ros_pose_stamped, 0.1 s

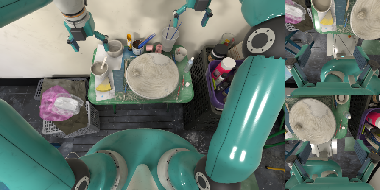R 577 -191 335, 0 0 -100, 0 -100 0, 96. L 480 175 319, 0 0 -100, 0 -100 0, 96. Camera 119 -1 736, 39 -1 -92, -2 -100 0
right_pose: {position: {x: 0.5766, y: -0.1907, z: 0.3351}, orientation: {x: -1.000, y: 0.000, z: 0.000, w: 0.000}}
right_gripper: {position: 0.0960}
left_pose: {position: {x: 0.4804, y: 0.1749, z: 0.3192}, orientation: {x: 1.000, y: 0.000, z: 0.000, w: 0.000}}
left_gripper: {position: 0.0960}

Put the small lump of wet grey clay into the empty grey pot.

left_pose: {position: {x: 0.4801, y: 0.1749, z: 0.3190}, orientation: {x: 1.000, y: 0.000, z: 0.000, w: 0.000}}
left_gripper: {position: 0.0930}
